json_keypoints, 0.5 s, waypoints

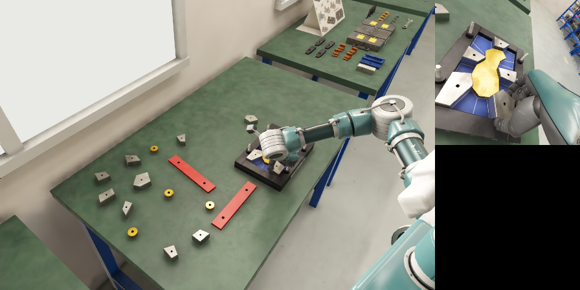R 541 -260 893, 9 1 -100, 7 -100 -1, 31, tips 16 15 124, 15 76 126, 6 45 63, -10 43 56, -22 41 51. Base. Camera 99 374 1696, 56 -45 -69, -61 -79 2
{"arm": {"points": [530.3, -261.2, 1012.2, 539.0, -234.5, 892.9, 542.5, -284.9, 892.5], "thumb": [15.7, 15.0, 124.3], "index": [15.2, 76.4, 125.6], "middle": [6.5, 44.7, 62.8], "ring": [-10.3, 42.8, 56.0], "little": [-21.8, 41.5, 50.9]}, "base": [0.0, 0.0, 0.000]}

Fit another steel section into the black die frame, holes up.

{"arm": {"points": [530.0, -261.4, 1012.4, 538.3, -230.3, 893.1, 542.4, -289.4, 892.7], "thumb": [15.6, 8.2, 124.3], "index": [15.7, 83.2, 125.6], "middle": [6.5, 44.7, 64.9], "ring": [-10.3, 41.8, 58.0], "little": [-21.0, 40.6, 51.5]}, "base": [0.1, -0.2, 0.000]}
